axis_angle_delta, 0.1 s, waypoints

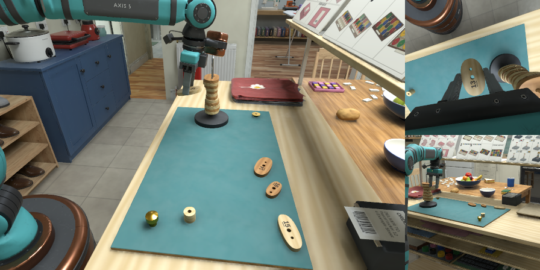R 710 164 188, -15 3 -99, 23 97 0, 49. Camera 717 -580 461, 5 85 -52, 100 -5 0

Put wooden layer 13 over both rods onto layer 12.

position: 1.1 0.9 3.0; rotation: 0.00 0.00 1.00 20.3; gripper: 3.9
